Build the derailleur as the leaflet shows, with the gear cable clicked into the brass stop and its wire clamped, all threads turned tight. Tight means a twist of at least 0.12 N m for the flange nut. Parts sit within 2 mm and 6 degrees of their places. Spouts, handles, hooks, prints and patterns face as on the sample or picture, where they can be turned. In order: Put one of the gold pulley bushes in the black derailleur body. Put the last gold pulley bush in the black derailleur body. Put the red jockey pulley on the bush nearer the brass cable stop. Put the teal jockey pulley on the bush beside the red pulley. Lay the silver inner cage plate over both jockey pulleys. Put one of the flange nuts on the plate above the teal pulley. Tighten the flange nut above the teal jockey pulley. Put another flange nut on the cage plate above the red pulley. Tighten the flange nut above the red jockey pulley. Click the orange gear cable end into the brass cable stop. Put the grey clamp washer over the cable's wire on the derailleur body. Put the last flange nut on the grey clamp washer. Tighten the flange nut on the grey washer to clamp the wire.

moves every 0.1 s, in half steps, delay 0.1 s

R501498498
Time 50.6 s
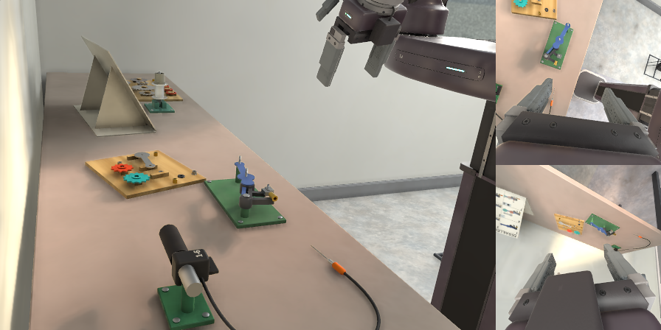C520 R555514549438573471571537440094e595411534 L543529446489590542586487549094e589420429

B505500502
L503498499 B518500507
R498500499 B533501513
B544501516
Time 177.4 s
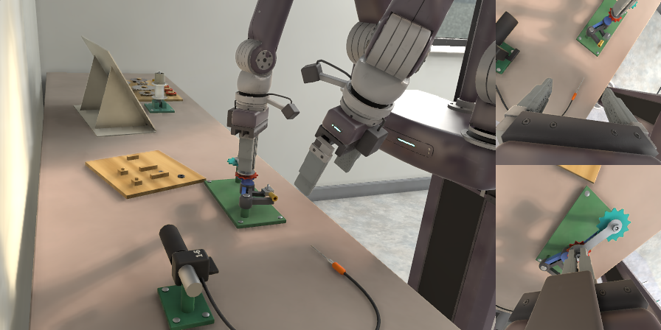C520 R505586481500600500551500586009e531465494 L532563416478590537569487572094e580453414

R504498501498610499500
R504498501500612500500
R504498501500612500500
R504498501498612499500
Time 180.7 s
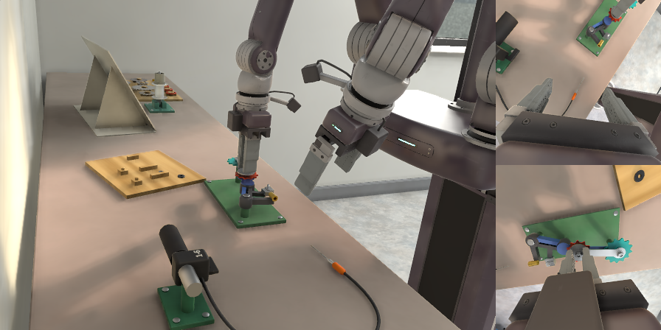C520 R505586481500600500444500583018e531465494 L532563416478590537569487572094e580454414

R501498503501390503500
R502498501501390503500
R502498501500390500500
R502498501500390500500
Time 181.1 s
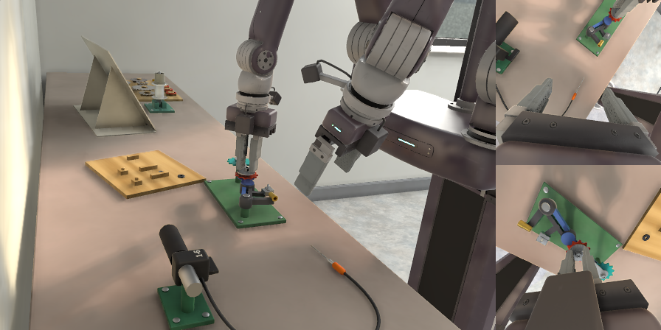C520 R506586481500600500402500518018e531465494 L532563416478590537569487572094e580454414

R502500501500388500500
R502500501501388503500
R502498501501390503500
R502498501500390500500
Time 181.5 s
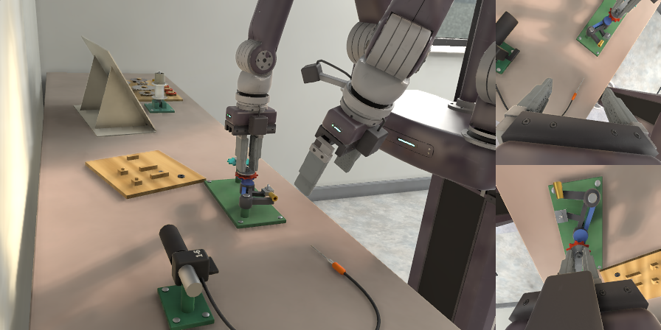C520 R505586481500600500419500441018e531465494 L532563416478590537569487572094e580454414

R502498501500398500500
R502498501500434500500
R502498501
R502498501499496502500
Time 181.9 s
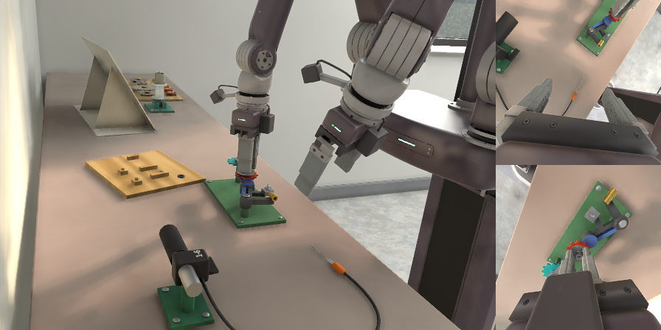C520 R506586481500600500466500406018e531465494 L532563416478590537569487572094e580454414

R501498503499500502482
hold
hold
hold
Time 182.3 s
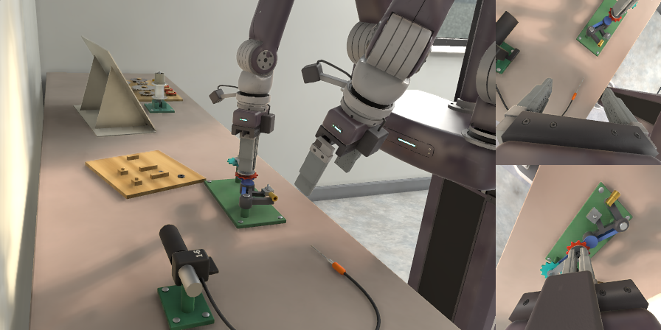C520 R506586481500600500466500406009e531465494 L532563416478590537569487572094e580454414

R501498503500508500500
R501498503500544500500
R501498503500584500500
R501498503498604499500
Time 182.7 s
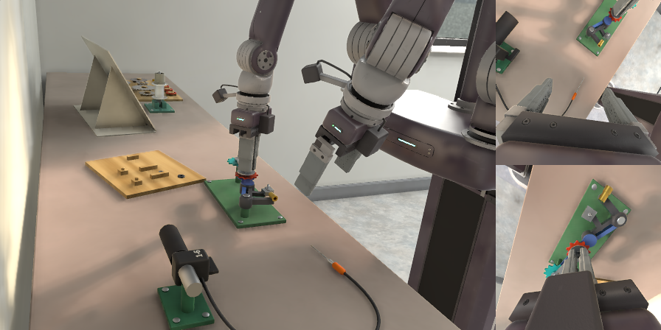C520 R506586481499600500440500420009e531465494 L532563416478590537569487572094e580454414

R501498503498608499500
R501498503500608500500
R501498503501610498500
R503498503499608497500
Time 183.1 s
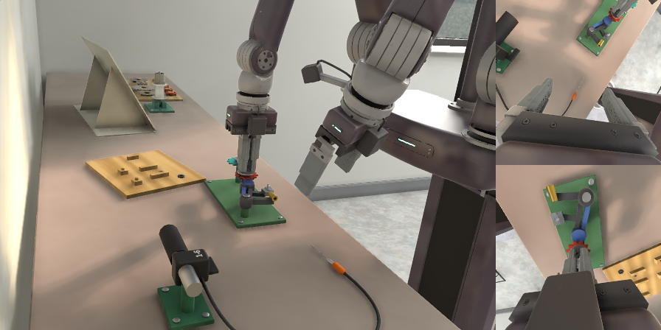C520 R505586481500600500401500487009e531465494 L532563416478590537569487572094e580454414

R503498503498608499500
R503498503500608500500
R503498503501608498500
R503498503501608498500
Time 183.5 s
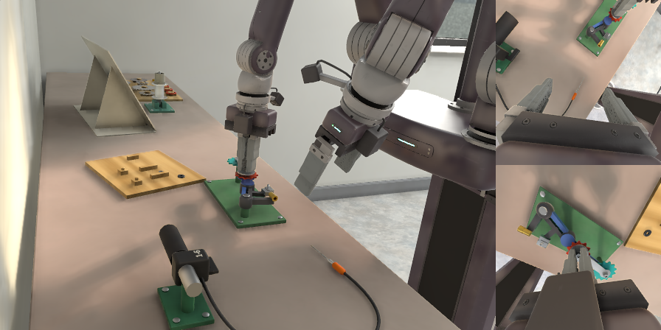C520 R505586481500600500421500561009e531465494 L532563416478590537569487572094e580453414

R503498503498608499500
R503498503498608499500
R504498501499610497500
R504498501501608498500
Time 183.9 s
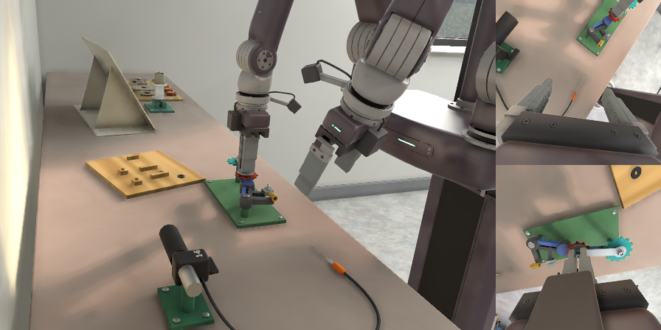C520 R505586481500600500487500599009e531465494 L532563416478590537569487572094e580453414

R504498501500608500500
R504498501498608499500
R504498501498608499500
R504498501498608499500
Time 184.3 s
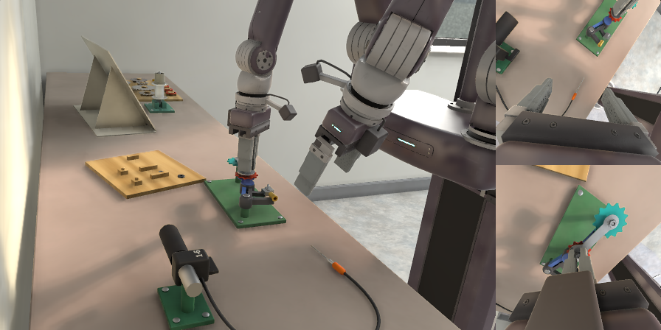C520 R505586481500600500561500579009e531465494 L532563416478590537569487572094e580453414

R504498501498606499500
R504498501498598499500
R504498501501588498500
R504498501501572498500
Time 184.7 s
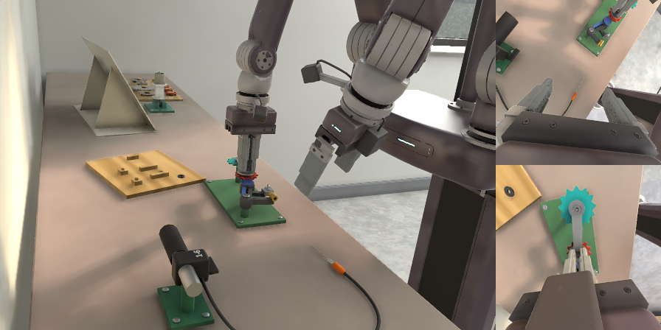C520 R505586481500600500598500520009e531465494 L532563416478590537569487572094e580454414

R502498501500560500500
R502498501498550499500
R502498501498542499500
R502498501500534500500
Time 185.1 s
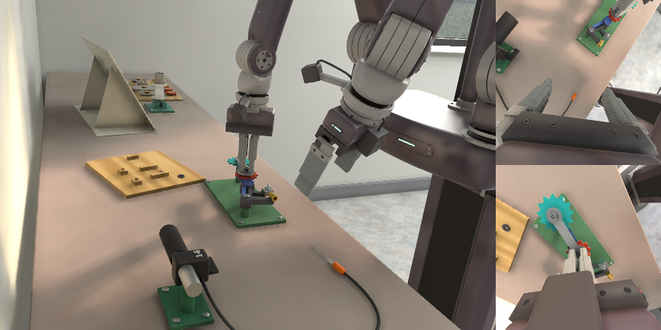C520 R505586481500600499598499482009e531465494 L532563416478590537569487572094e580453414

R502498501500530500500
R502498501500524500500
R502498501500518500500
R502498501500510500500
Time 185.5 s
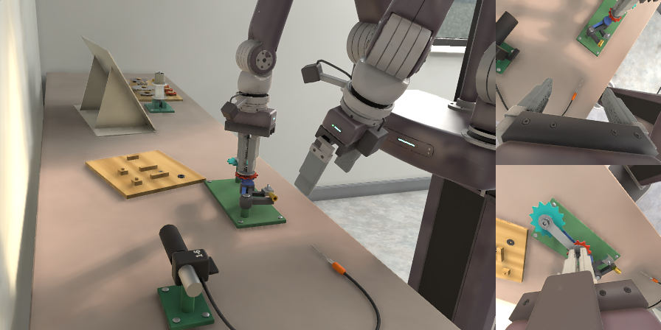C520 R505586481500600500594500466009e531465494 L532563416478590537569487572094e580454414

hold
R502498501500502500500
hold
R502498501500504500500
R502498501500512500500
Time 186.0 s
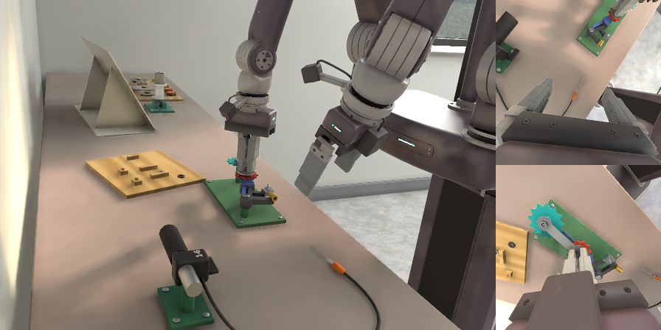C520 R505586481500600500593500464009e531465494 L532563416478590537569487572094e580454414

R502498501500520500500
R502498501500526500500
R502498501500528500500
R502498501500524500500
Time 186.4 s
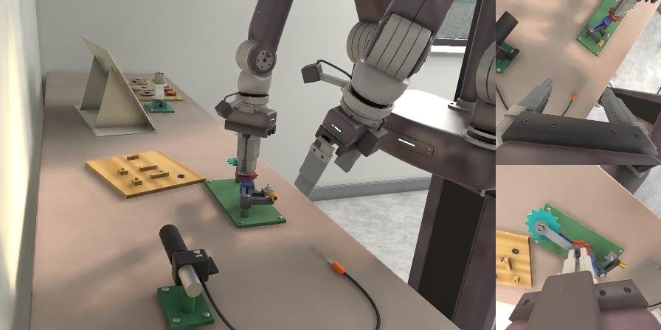C520 R505586481500600500586500449010e531465494 L532563416478590537569487572094e580454414

R502498501500518500500
R502498501500512500500
hold
hold
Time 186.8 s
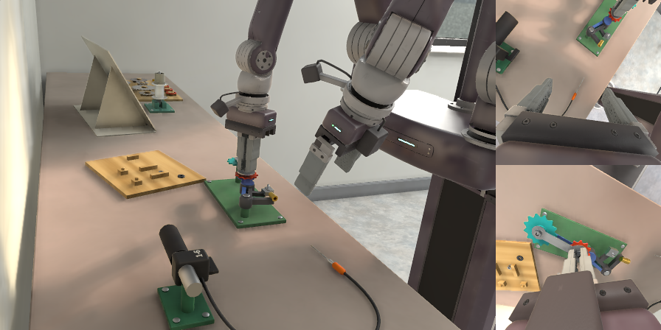C520 R505586481500600500582500442010e531465494 L532563416478590537569487572094e580454414

R502498501500500500510
hold
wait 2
R502496501
R499480502
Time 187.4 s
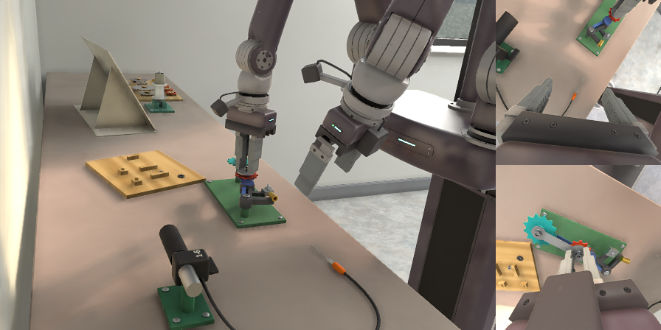C520 R505586481500600500581500442020e531465494 L532563416478590537569487572094e580454414

R497462503500496500510
R490456503500468500500
R486460503500438500500
R483470504500420500500
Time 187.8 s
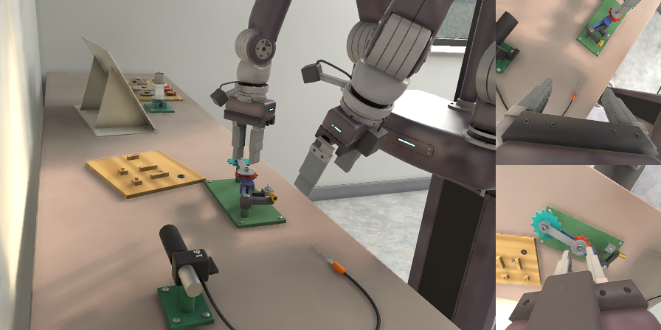C520 R504579482500600500589500455030e534460497 L532563416478590537569487572094e580454414

R486480503500414500500 L502500501500502500460
R488488504500410500500 L510510502497508503460
R488490502499412502500 L519524501493518506460
R490490503499410502500 L534546501490530509476
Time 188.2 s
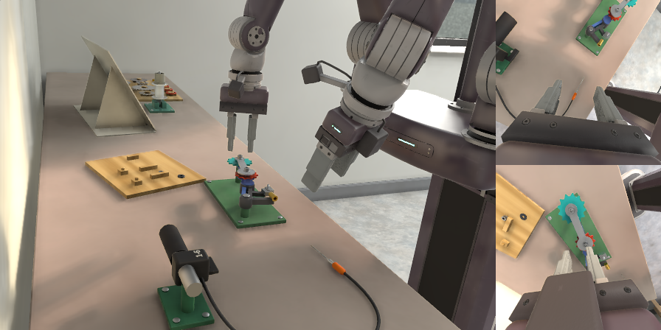C520 R500575482501600500599499516030e534459498 L533565417478590537572489569049e580455413

R492490503502410501500 L544566503489538511500
R492492503502412501500 L545578501490534509500
R491494501500412500500 L540584501491524505500
R491494501500412500500 L530576501495512502500
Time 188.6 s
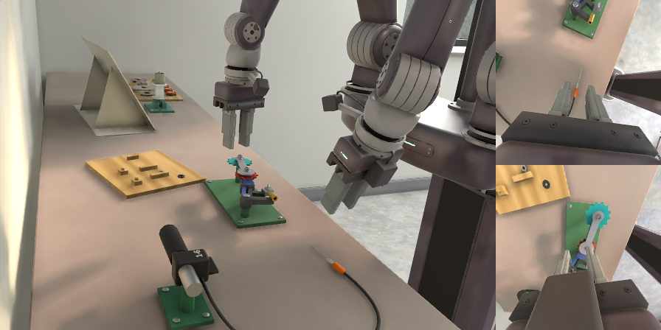C520 R498573483500600500569500573030e534459498 L541580417481592536587498550030e576464410

R490494503500412500500 L521564502
R492494503499412502500 L513542501
R492496503501412503500 L506522500
R492496503501412503500 L502508501
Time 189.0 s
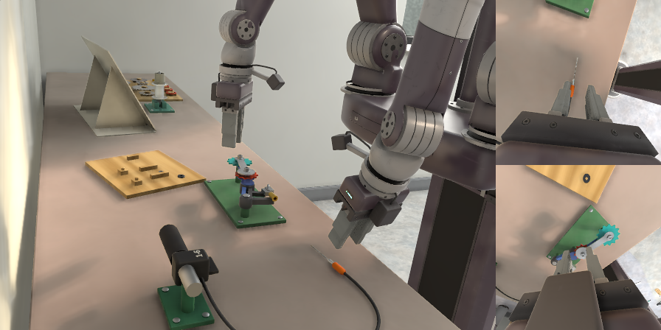C520 R496572483500600500511500599030e534459499 L545592417482592535588499547030e573472408

R492496503500414500500 L502502501
R493496501500422500500 L502500501
R495498502502432501500
R497498501502454501500
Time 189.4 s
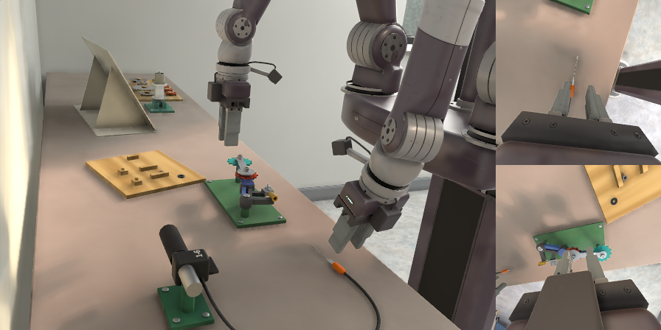C520 R494572483500600500454500589030e533459499 L545593417482592535588500547030e573473408

R500498500500478500500 L502500501
R502498501500492500500
hold
hold
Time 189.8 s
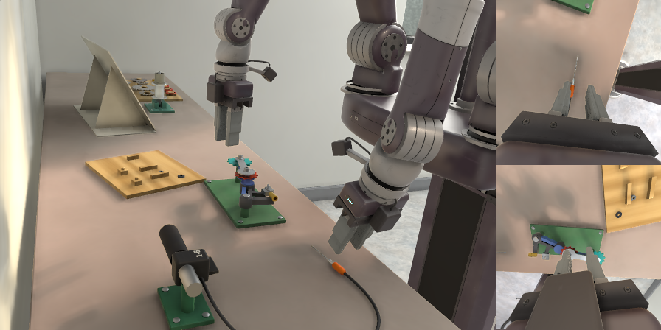C520 R494572483500600501440500580030e533459499 L545593417482592535588500547030e573473408

L497506497
L494516493
L491522490
L491522490
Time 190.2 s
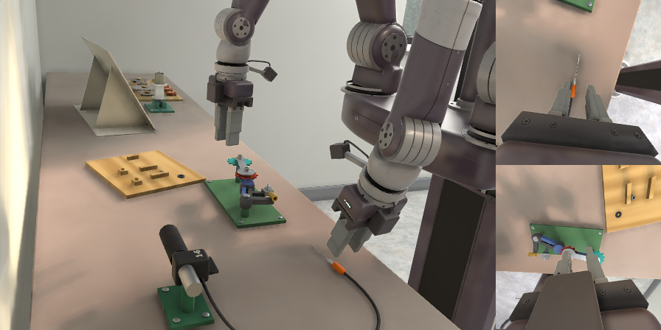C520 R494572483500600501440500580030e533459499 L544595416482592535588499547030e571476406

L496524494
L501526498
L502520501
L502512501
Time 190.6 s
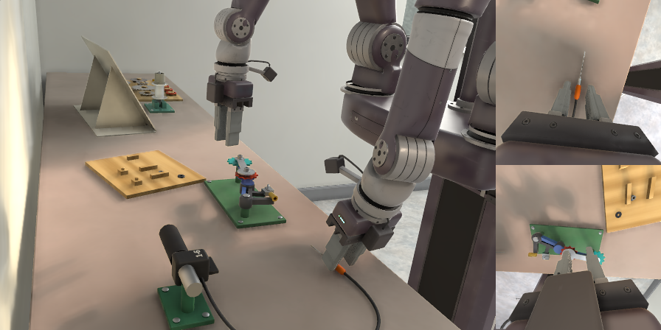C520 R494572483500600501440500580030e533459499 L543601415482592535588499547030e569481404

L500504500
hold
L502500501
L502500501500500500470
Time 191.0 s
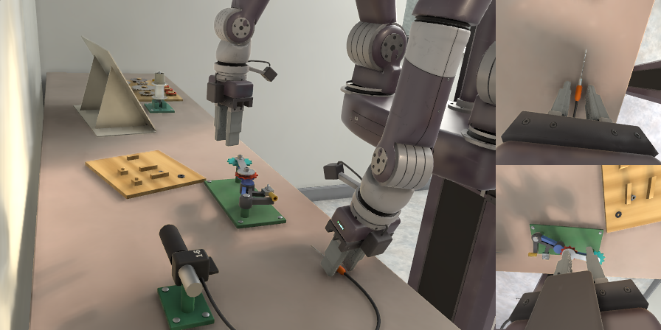C520 R494572483500600501440500580030e533459499 L543602415482592535588500547030e569481404

hold
hold
hold
hold
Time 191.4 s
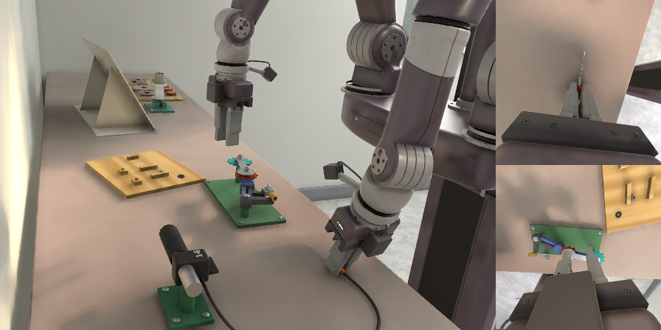C520 R494572483500600501440500580030e533459499 L543602415482592535588500547010e569482404

hold
L503488503
L502474505
L489462517499504502500
L476458533500506500500
L464462546500508500500
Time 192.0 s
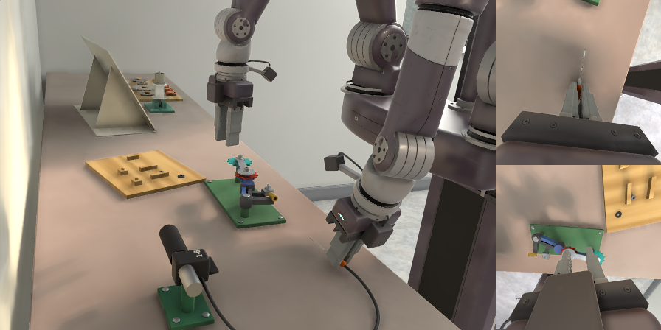C520 R494572483500600501440500580030e533459499 L541597417482592535589500546010e569476408

L461470549500510500500
L458476550502510501500
L456482549502510501500
L460488546502508501500
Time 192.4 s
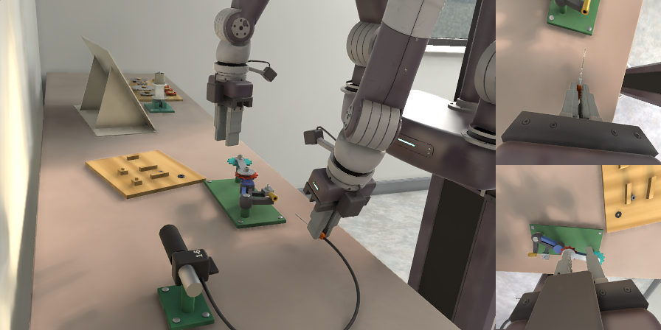C520 R494572483500600501440500580030e533459499 L533591427485592535592500540010e564472415

L465492540502506501500
L476496527
L488498513
L496498505499500502500
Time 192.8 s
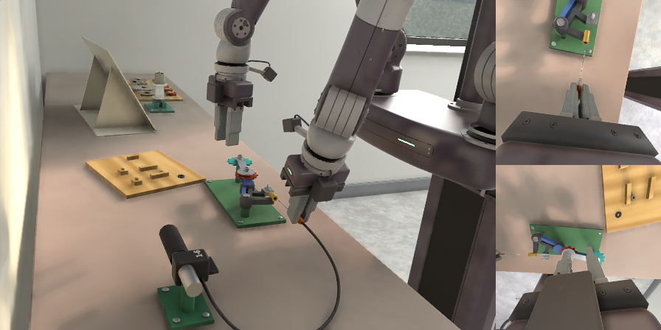C520 R494572483500600501440500580030e533459499 L526590434486592536593499536010e561472419

L499500502
R502498501 L502502501
hold
hold
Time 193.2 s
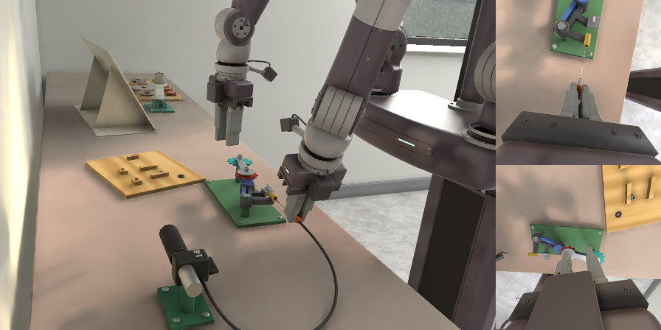C520 R494572483500600501440500580030e533459499 L526590435486592536593500536010e561473419

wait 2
L501498503
L502498505500502500500
L500500511
L497500514
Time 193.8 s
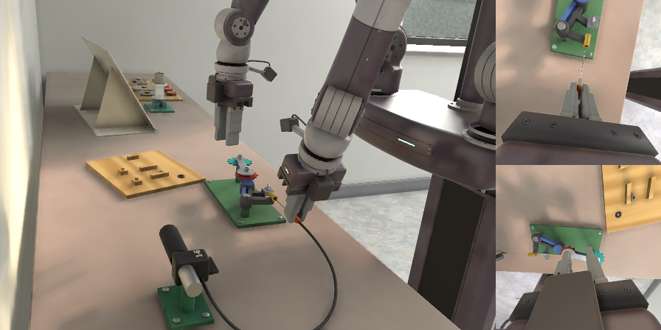C520 R494572483500600501440500580030e533459499 L526590435486592536593500536010e561473420

L496498516
L496498516
L497498514
L498498510
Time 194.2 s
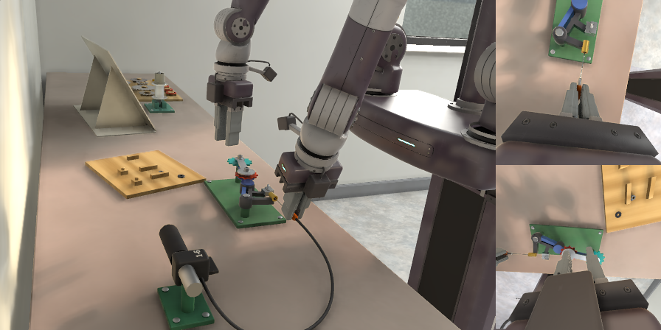C520 R494572483500600501440500580030e533459499 L524590438486592536593500536010e560473422

hold
hold
hold
L498498510
L494498519
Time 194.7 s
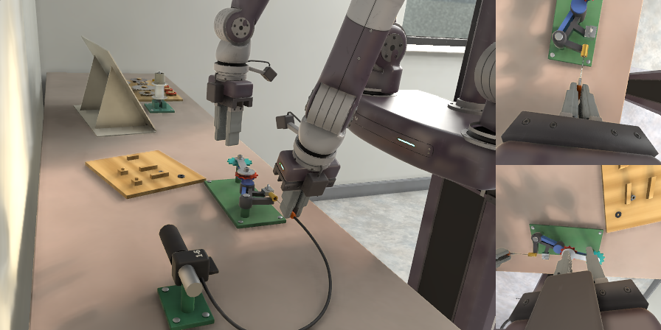C520 R494572483500600501440500580030e533459499 L524590439486592536593500536010e560473423

L491498527
L490498530
L489498532
L489498532
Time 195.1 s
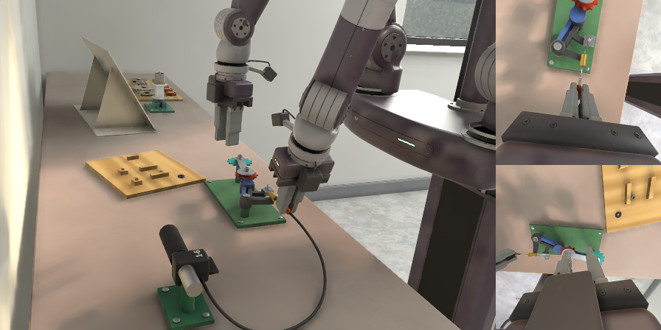C520 R494572483500600501440500580030e533459499 L522590445486592536593500536010e559473426

L490498530
L490500530
L491500527
hold
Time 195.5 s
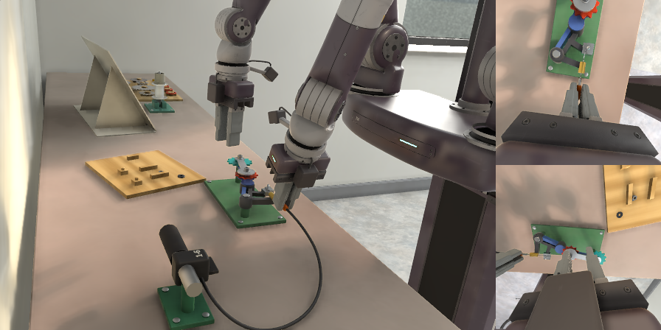C520 R494572482500600501440499580030e533459499 L521590447486593535593500536010e558473428

hold
hold
L495498517
L494498521
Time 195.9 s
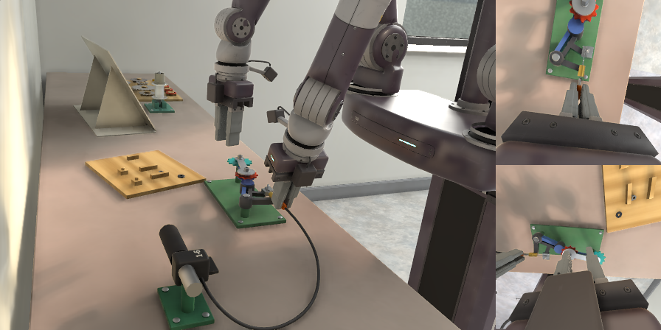C520 R494572483500600501440499580030e533459499 L521590448486593535593500536010e558473429

L492500525
L491500527
L492500525
L492498520
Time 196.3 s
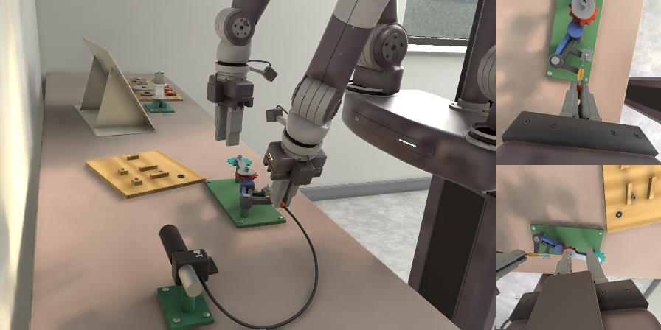C520 R494572483500600501440499580030e533459499 L520590450486593535593500536010e557473430

hold
hold
L494498519
L493498523
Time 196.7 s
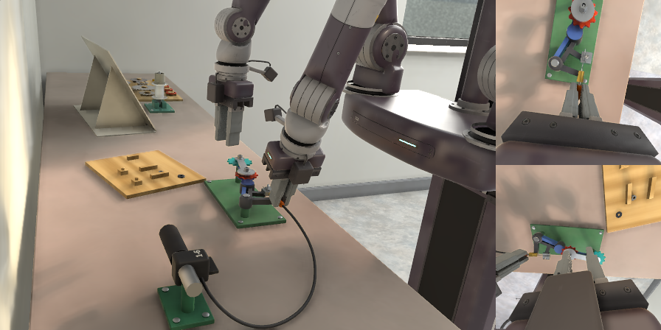C520 R494572483500600501440499580030e533459499 L520590451487593535593500536010e557473430

L493498523
L490498524
hold
hold
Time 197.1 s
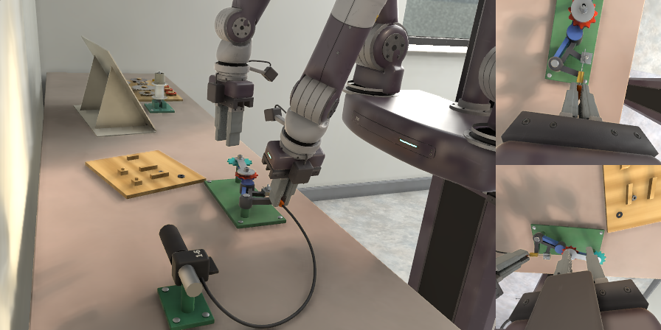C520 R494572482500600501440499580030e533459499 L520590451487593534593500536010e557473431

L493498519
L495498513
L498498506
L502498501
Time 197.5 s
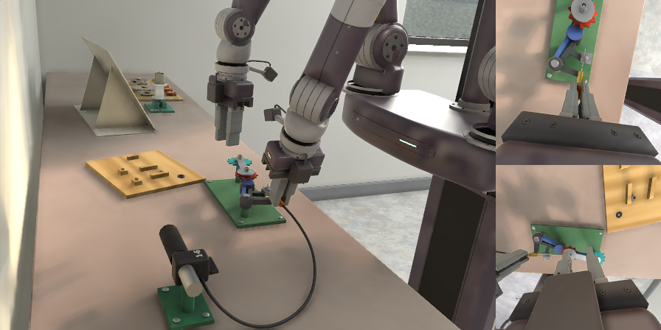C520 R494572483500600501440499580030e533459499 L520590451487593535593500536010e557473430

L503498497
L504498495
hold
hold
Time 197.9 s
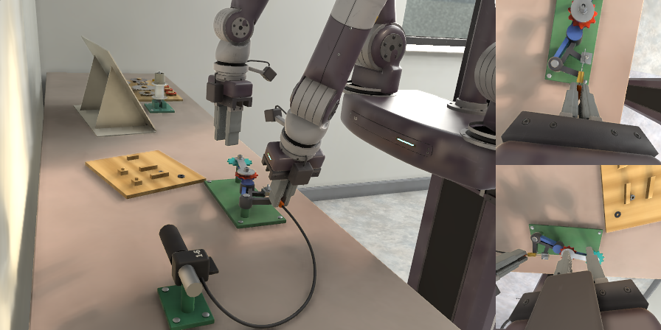C520 R494572484500600501440500580030e533459499 L520591451486592536593500536010e557474429

L504496495500500500521
hold
hold
hold
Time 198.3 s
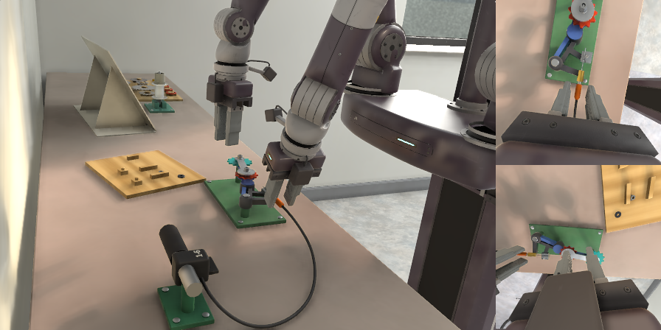C520 R494572483500600501440500580030e533459499 L520590450486592536593500536031e558473429

R499500502500500500493 L503498499
R488504513500506500500 L505484493500498500500
R473508524500516500500 L511466483500496500500
R449518542499532502500 L526450461500488500500
